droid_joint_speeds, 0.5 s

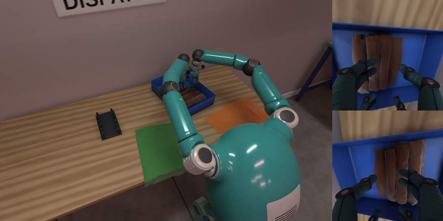R joints 126 43 -93 63 103 -79 -141, 662 -93 119, 21 1 -98, -97 -11 -21, 48, tips 0 -33 145, 12 32 147, -12 32 147. L joints 133 29 -102 53 -68 77 56, 650 11 121, 20 1 -98, 97 12 20, 48, tips 0 33 145, 12 -32 147, -12 -32 147. Torso joints 409. Base. Camera -237 540 977, 62 -31 -72, -44 -90 1

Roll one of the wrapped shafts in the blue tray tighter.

[-0.07, -0.04, -0.08, 0.03, -0.08, 0.20, 0.08, 0.62, 0.000, 0.000, 0.000, 0.000, 0.000, 0.000, 0.000, 0.000, 0.000, -0.09, 0.00, -0.06, 0.07, -0.12, -0.19, 0.06, 0.61, 0.000, 0.000, 0.000, 0.000, 0.000, 0.000, 0.000, 0.000, 0.000, 0.001, 0.000, 0.000, 0.000]
